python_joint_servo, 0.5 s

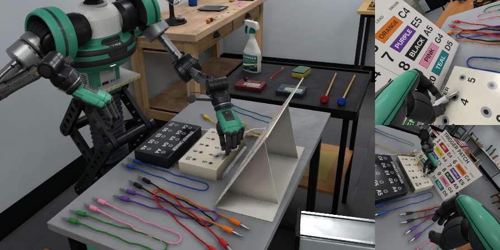R joints -12 62 29 130 85 -79 -15, 368 -298 1043, -1 0 -100, 74 67 0, 18, tips 15 30 124, 21 63 125, 4 63 125, -12 64 122, -27 66 109. L joints 38 13 -38 81 28 -65 9, 568 20 860, -3 -5 -100, -89 46 0, 2, tips 15 -34 124, 16 -58 125, 7 -44 71, -9 -40 63, -21 -39 57. Torso joints 312. Base. Camera 1226 -907 1550, -59 67 -46, 77 63 -7
right.servo_j([-0.216, 1.090, 0.499, 2.266, 1.489, -1.381, -0.262])
right.gripper.move(0.018)
right.move_thumb(0.015, 0.030, 0.124)
right.move_index(0.021, 0.063, 0.125)
right.move_middle(0.004, 0.063, 0.125)
right.move_ring(-0.012, 0.064, 0.122)
right.move_little(-0.027, 0.066, 0.109)
left.servo_j([0.668, 0.218, -0.663, 1.410, 0.494, -1.131, 0.150])
left.gripper.move(0.002)
left.move_thumb(0.015, -0.034, 0.124)
left.move_index(0.016, -0.058, 0.125)
left.move_middle(0.007, -0.044, 0.071)
left.move_ring(-0.009, -0.040, 0.063)
left.move_little(-0.021, -0.039, 0.057)
torso.move(0.312)
base.move(0.000, 0.000, 0.000)

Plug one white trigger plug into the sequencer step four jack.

right.servo_j([-0.217, 1.088, 0.502, 2.269, 1.489, -1.383, -0.261])
left.servo_j([0.656, 0.231, -0.662, 1.455, 0.496, -1.155, 0.157])
left.gripper.move(0.000)
left.move_thumb(0.017, -0.049, 0.119)
left.move_index(0.018, -0.045, 0.120)
left.move_middle(0.007, -0.044, 0.066)
left.move_ring(-0.010, -0.041, 0.058)
left.move_little(-0.021, -0.040, 0.053)
